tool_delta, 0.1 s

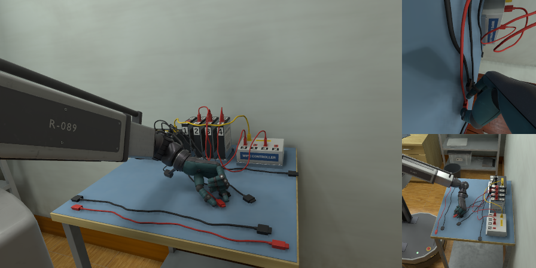R 16 376 559, 30 61 -74, 93 0 37, 8, tips 13 29 122, 15 67 123, 6 37 87, -9 31 78, -18 32 70. Base. Camera 386, -3 31 95, 100 9 0

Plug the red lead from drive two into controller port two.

R502500502500501500493t503506500i501494499m500500499r500500499l500500501
